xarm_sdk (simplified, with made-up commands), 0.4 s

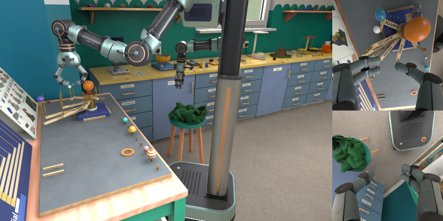R 174 -254 47, 0 -3 -100, 13 99 -3, 60, tips 0 -39 146, 12 38 146, -12 38 146. L 551 327 180, 0 0 -100, -90 -44 0, 27, tips 0 23 129, 12 -21 131, -12 -21 130. Base. Camera -64 1181 477, 21 -90 -39, -97 -23 1
right.set_servo_cartesian([174.4, -253.9, 46.6, -178.0, 0.4, 172.7])
right.set_gripper_position(401)
right.move_thumb(0.0, -38.9, 145.5)
right.move_index(11.5, 37.7, 146.4)
right.move_middle(-11.5, 37.7, 146.4)
left.set_servo_cartesian([551.0, 327.3, 180.5, -179.9, 0.0, -64.1])
left.set_gripper_position(184)
left.move_thumb(0.0, 23.0, 129.2)
left.move_index(11.5, -21.3, 130.8)
left.move_middle(-11.5, -21.4, 130.3)
base.move(0.0, 0.0, 0.0)

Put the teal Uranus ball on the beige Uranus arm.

right.set_servo_cartesian([175.0, -254.5, 46.2, -178.1, 0.4, 172.7])
right.set_gripper_position(403)
right.move_thumb(0.0, -38.7, 145.6)
right.move_index(11.5, 38.3, 146.5)
right.move_middle(-11.5, 38.3, 146.5)
left.set_servo_cartesian([489.4, 362.9, 167.6, -179.9, 0.1, -62.9])
left.set_gripper_position(187)
left.move_thumb(0.0, 22.5, 129.3)
left.move_index(11.5, -21.2, 130.7)
left.move_middle(-11.5, -21.3, 130.3)
